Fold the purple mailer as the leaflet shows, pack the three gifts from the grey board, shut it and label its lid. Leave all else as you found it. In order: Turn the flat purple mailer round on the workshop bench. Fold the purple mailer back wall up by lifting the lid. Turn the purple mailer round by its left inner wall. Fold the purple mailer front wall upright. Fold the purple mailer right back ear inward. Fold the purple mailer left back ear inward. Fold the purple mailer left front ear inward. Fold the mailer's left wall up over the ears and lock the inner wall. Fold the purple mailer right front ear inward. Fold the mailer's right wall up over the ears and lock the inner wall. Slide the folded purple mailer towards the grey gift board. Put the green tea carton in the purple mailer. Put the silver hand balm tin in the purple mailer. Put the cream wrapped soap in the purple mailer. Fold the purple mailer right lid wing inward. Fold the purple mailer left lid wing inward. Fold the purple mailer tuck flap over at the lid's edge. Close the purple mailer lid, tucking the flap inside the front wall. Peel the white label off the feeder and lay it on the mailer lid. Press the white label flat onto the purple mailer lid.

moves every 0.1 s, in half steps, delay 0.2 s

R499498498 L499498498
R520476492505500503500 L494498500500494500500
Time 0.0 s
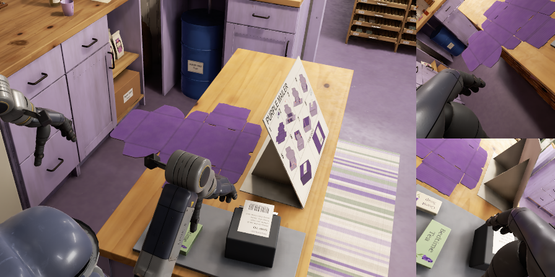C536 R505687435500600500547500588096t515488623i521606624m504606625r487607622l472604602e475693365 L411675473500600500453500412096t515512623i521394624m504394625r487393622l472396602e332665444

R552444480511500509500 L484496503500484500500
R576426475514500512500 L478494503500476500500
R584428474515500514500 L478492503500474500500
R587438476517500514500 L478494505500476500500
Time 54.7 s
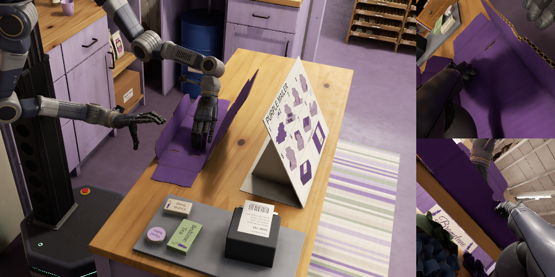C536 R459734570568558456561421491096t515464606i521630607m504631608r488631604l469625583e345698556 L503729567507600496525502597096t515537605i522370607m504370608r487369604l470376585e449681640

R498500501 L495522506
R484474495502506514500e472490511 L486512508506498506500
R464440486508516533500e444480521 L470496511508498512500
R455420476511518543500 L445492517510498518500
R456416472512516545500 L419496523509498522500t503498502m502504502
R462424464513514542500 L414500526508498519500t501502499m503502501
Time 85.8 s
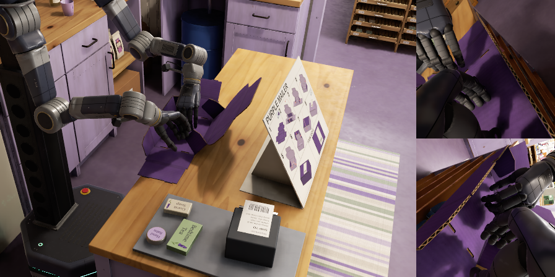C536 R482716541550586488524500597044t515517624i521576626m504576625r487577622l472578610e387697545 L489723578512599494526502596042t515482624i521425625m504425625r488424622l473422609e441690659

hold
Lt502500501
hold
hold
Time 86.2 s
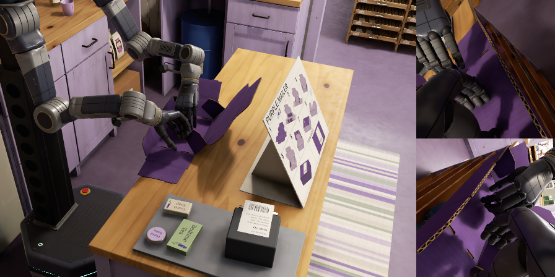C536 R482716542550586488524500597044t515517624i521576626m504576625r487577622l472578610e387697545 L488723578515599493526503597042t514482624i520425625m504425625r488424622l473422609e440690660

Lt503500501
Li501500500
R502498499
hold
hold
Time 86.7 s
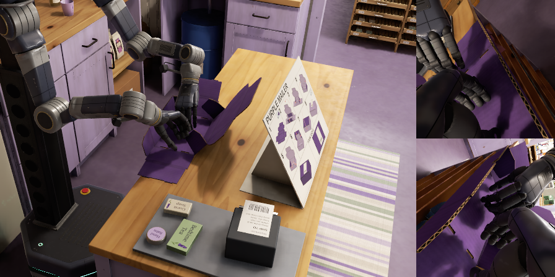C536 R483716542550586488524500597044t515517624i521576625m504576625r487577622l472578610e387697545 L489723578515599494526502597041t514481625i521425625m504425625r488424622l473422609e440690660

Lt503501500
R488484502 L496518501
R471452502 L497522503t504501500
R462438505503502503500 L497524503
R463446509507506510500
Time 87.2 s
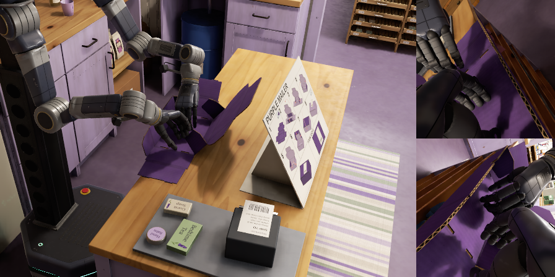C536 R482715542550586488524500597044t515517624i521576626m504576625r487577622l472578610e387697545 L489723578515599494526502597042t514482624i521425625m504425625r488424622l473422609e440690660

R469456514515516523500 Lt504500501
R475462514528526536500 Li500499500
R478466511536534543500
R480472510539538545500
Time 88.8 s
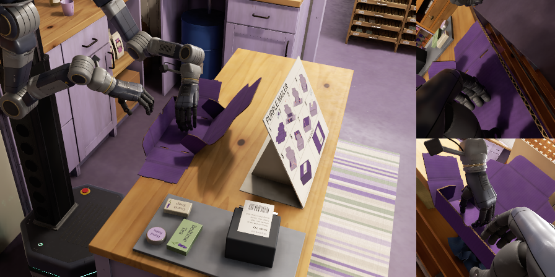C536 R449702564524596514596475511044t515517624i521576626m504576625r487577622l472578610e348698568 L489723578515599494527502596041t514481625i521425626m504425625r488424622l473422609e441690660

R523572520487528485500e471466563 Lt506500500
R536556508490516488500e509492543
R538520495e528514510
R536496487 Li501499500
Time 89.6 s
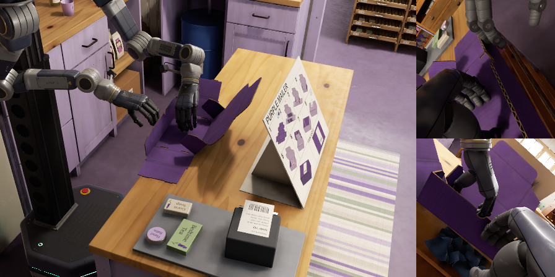C536 R457717569540591494590459486044t515517624i521576626m504575625r487577622l472578610e336692580 L489723578515599493526502596042t515482624i521425625m504425625r488424622l473422609e441690660

R510498497
Rm500506501r500502500 Lt506501501
Rm500508502
Rm500509502r500503500 Lt507501501
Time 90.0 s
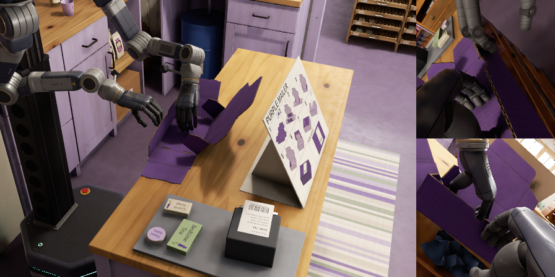C536 R460716568540591494590459486042t515517624i521576626m504571624r487575622l472578609e340694578 L489723578516599493526502596042t515481624i520424625m504425625r488424622l473422609e441690660

Rm500509502
Rm500510501r500503500 Lt507501501i501500500
Rm500510501
Rm500510501 Li502500500
Rm500510501
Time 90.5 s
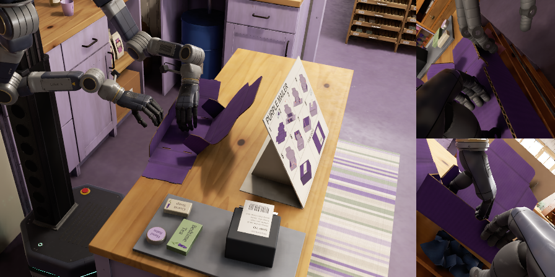C536 R460716568540591494590459486043t515517624i521576626m504574625r487577622l472578609e340694578 L489723578516599494526502597042t514481624i521424625m504425625r488424622l473422609e441690660

Rm500510501
Rm501511501 Li501500501
hold
Rm501511501r500499500 Lt508501502i500500501
Lt508501501
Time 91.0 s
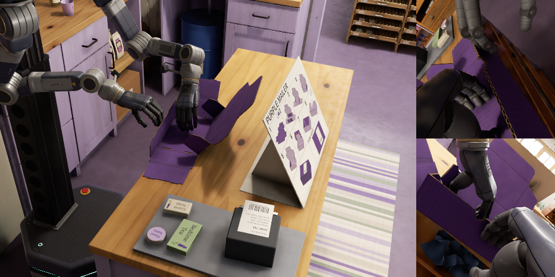C536 R460716568540591494590459485043t515517624i521576626m504575625r487578622l472578610e340694578 L489723578516599494526502596042t514482624i522425625m504425625r488424622l473422609e441690660

Rm500511501
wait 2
R487488500501494502500m500511501
R458472500504486507500 Lt509501500i500499499
R451454490508476512500m500504500
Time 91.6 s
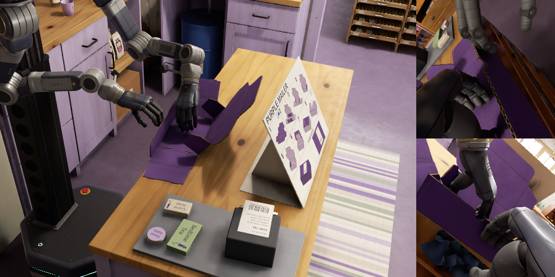C536 R460716568540591494590459486044t515517624i521576626m504576625r487577622l472578609e340694578 L489723578516599493526502596041t514481625i521425626m504425625r488424622l473422609e441690660

R470436476510462518500m500493499
R491424469508452520500m500491499 Lt509502501i500501500
R510434464504448520500 Lt510502501
R524450455498450521500m500497500 Lt510502501
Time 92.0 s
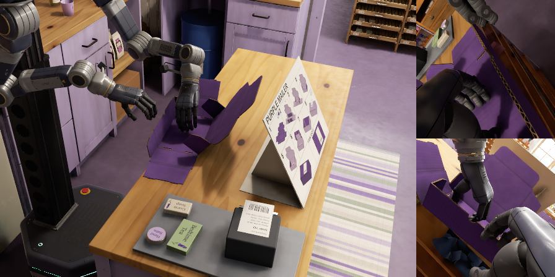C536 R452707566532594505595468500048t515517624i521576626m504584626r487577622l472578610e340695572 L489723578516599494526502596041t514481624i521424625m504425625r488424622l473422609e441690660

R538460447494450523500
R553466442490448522500m500499500
R565472440487446521500
R580482446488440516500
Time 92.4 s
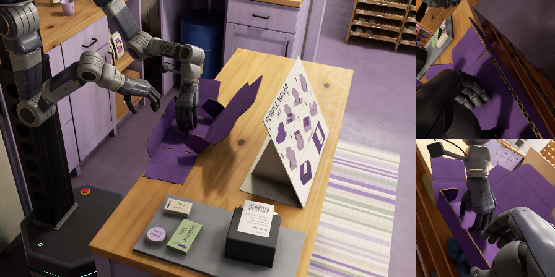C536 R456695557513598514591483537044t515517624i521576626m504577625r487577622l472578609e373701555 L489723578516599494526502596042t514481624i521424625m504425625r488424622l473422609e441690660

R593492455488438508500 Lt510502500
R598502470489442504500
R595510482490450501500
R589516490493456498500 Li499500501
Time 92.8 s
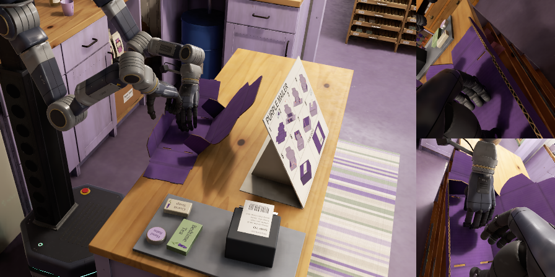C536 R473691545497600506566498575044t515517624i521576626m504576625r487577622l472578609e403688536 L489723578516599494527501596042t515482624i521425625m504425625r488424622l473422609e441690660

R569532494495466497500 Lt510501501
R545544497495480497500
R521532500497492497500 Lt510500501
hold
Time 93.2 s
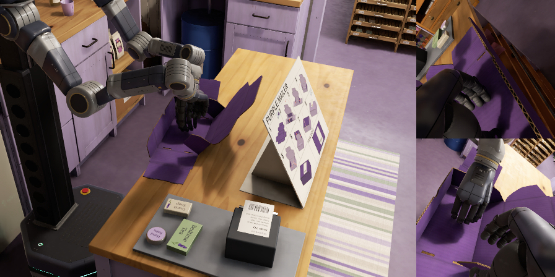C536 R491695541495600500537502593044t515517624i521576626m504576625r487577622l472578609e419672531 L489723578515599493527502596042t515483624i521425625m504425625r488424622l473422609e441690660

R500502500
R500500500500500500500
hold
hold
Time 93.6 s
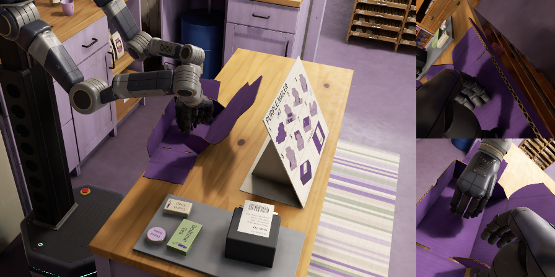C536 R494699541496600498533503594044t515517624i521576626m504576625r487577622l472578609e421670531 L489723578516599494527502596042t515482625i521425626m504425625r488424622l473422609e441690660

Lt509500500
hold
R500502500
hold
Li501500500
R501500502
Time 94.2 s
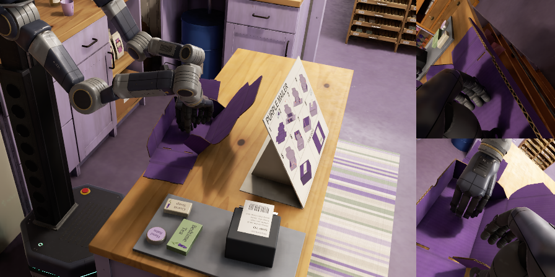C536 R494699541496600498533503594044t515517624i521576626m504576625r487577622l472578610e421670531 L489723578516599493527502596042t515482624i521425626m504425625r488424622l473422609e441690660

hold
Ri500499500m500499500r500499500
R505506494502492499500t500505500i500495500m500495500r500495500l500496500 Lt508499500i500500499
R511516488508480498500
R511526488510478497500t500501500i500499500m500499500
R506534494506484498500t500506499i500496499m500498499
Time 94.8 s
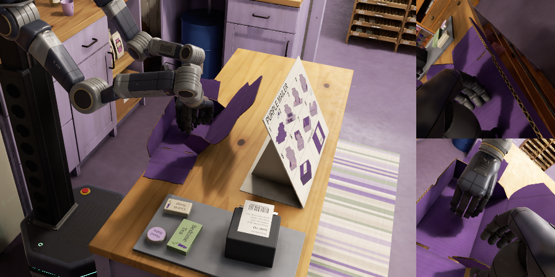C536 R495700540496600499531502595042t515518624i521574626m504575625r487576622l472577609e421669531 L489723578516599494526502596042t516482624i521424625m504425625r488424622l473422609e441690660

R502542499t500499500i500499500m500499500
R499546502t500505500i500497500m500498500 Lt507500501i499501501
R497536503500500500500t501509499i500496500m500497500 Lt503499501i500499501
R498516501t500500501i500501500m500501500 Lt501495500i500502500m500501499
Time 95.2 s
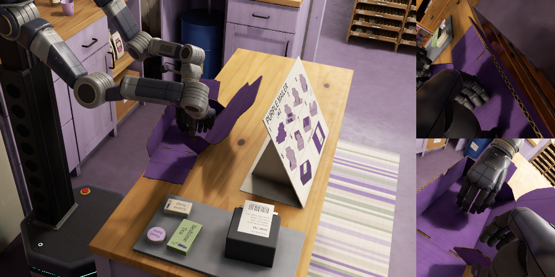C536 R497707539497600503519497598033t515523624i521570625m504571625r487572622l472575610e424665531 L489724578516599494526501596042t516482624i521424625m504425625r488424622l473422609e441690660

Rt500496500m500501500 Lt500493500i500502500
R500500500 Lt500494500i500502500m500501500
Rt500501500i500499500r500499500 Lt501496500i500501500
Rt500504500i500495500m500495500r500495500l500496500
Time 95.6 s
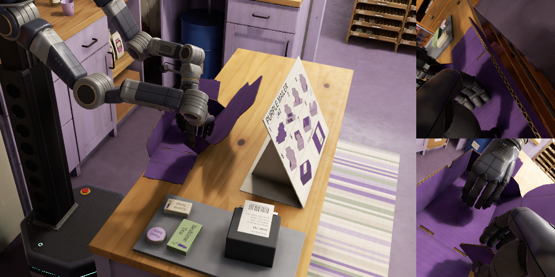C536 R496712539497600503519497598031t515524624i521570625m504571625r487572622l472575610e424666531 L489723578515599494526502597041t514481624i521424625m504426625r488424622l473422609e440690660

Lt501497500
Rt500504500i500495500m500495500r500495500l500495500 Lt501498500i501501500m500499500
Rt500504500i500495500m500495500r500495500l501495500
Ri500495500m500495500r500495500l501494500 Lt501499500i501500500
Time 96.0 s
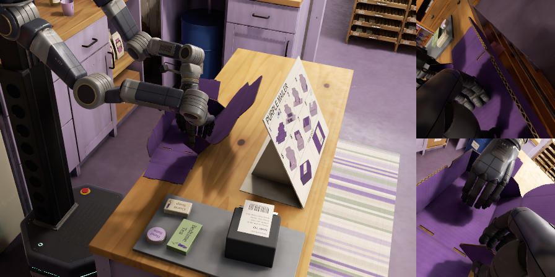C536 R496712539497600503519497598026t515526624i521567625m504567625r487568622l472572610e424666531 L489724578515599494526502597041t514481624i520424625m504426625r488424622l473422609e440690660

Rt500504500i500495500m500495500r500495500l500494500
Ri500495500m500495500r500495500l500494500 Lt501497500i501501500
Rt500504500i500495500m500495500r500495500l500494500 Lt501495500i501502500m500501500
Rt500504500i500495500m500495500r500495500l500494500 Lt501494500
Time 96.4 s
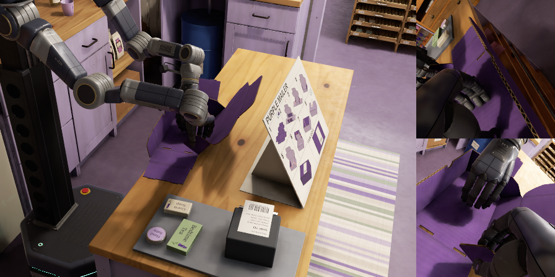C536 R496712539497600503519497598016t515530624i521561625m504562625r487562622l473565610e424666531 L489724578515599494526502597042t514482624i520425625m504425625r488424622l473422609e440690660

Rt500504500i500494500m500495500r500495500l500494500 L494522502501502502500
Rt500504500i500494500m500495500r500495500l500494500
Rt499504500m500495500r500495500 Lt501495500
Rt499505500 Lt501496500
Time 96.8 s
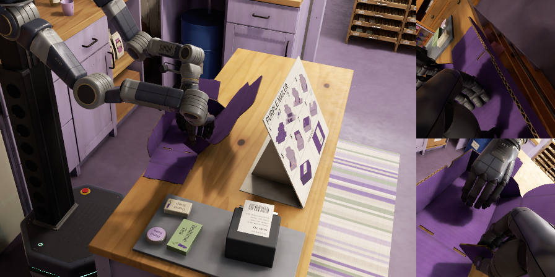C536 R496712539497600503519497598005t516535624i521555626m504555625r487556622l472557610e424666531 L489724578516599494526502597041t514481624i520424625m504426625r488424622l473422609e440690660

Rt500507498i500494498m500499499r500494500l500495500 Lt501497500i500501500
Rt502519492i499489495m500496497r501497499 Lm500499500
Rt504529486i499483492m500493495r501495498 Lt501498500
Rt504530485r501494497 L496522501
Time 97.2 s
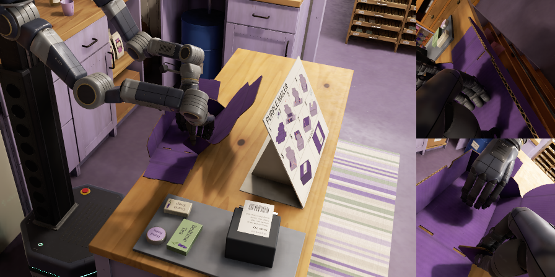C536 R496712539497600503519497598000t515537625i521551626m504552626r487552622l472552610e424666531 L489724578516599494526502597041t514481624i520424625m504426625r488424622l473422609e440690660

Rt504529486i500482492m501492496 Lt502497500
Ri501481492 Lt502496500i501502500m500501500
Lt502495500
Lt502494500
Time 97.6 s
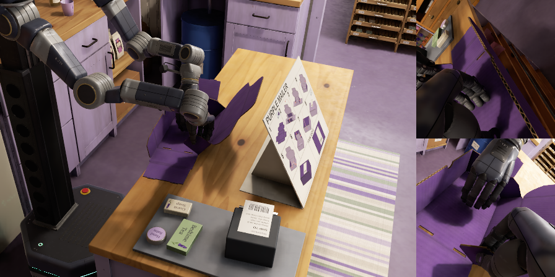C536 R496712539497600503519497598000t515539624i518551626m503552625r487551622l472549610e424666531 L489724578516599494526502597041t514481624i520424625m504425625r488424622l473422609e440690660

hold
Lt501495500
hold
Lt501496500
Lt501497500i501502500
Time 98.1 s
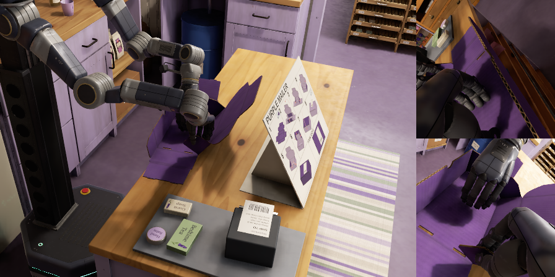C536 R496712539497600503519497598000t516538624i521550626m504551625r487551622l472549610e424666531 L489724578516599494526502597041t514481624i520424625m504426625r488424622l473422609e440690660

Lm500499500
Li501501500
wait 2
R490502501497500484500i498483492m500493497r502493497 Lt501495500i500502500m500501500
R480506502494500468500
R474508504493502464500 Li500503500
R476510503491502465500
R478512505491500463500
